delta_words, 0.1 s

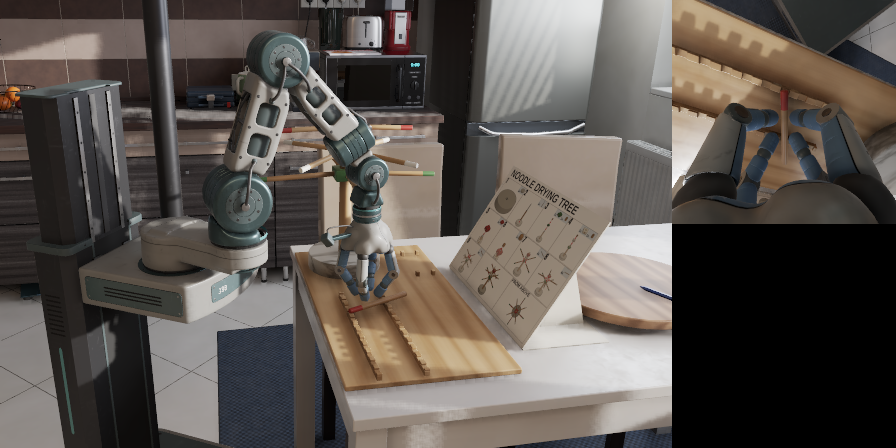R 75 617 1311, 3 100 2, 23 -2 97, 27, tips 0 -23 157, 24 0 158, 0 23 158, -24 0 157. Base. Camera 1439, 0 34 94, 100 -1 0

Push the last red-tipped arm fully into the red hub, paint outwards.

R down 19 away 1 close 1t500500500i500500500m500500500r500500500 B500500500
